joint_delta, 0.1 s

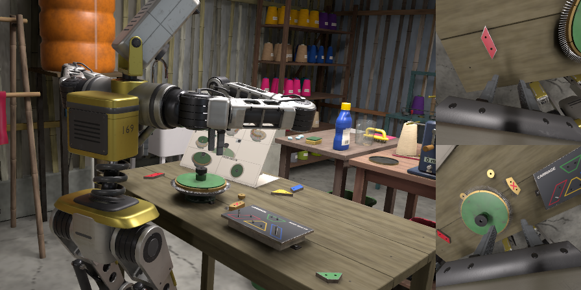R joints 86 50 -74 138 -82 100 122, 287 -157 203, 1 0 -100, -57 -82 -1, 53. L joints 101 52 -108 128 -90 79 -149, 340 180 132, 0 0 -100, -68 -73 0, 42. Torso joints 411. Base. Camera -916 -807 534, 86 46 -22, 48 -87 6

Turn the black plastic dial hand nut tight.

R504515508508514505494500 L500500500500500500500500 B500500500
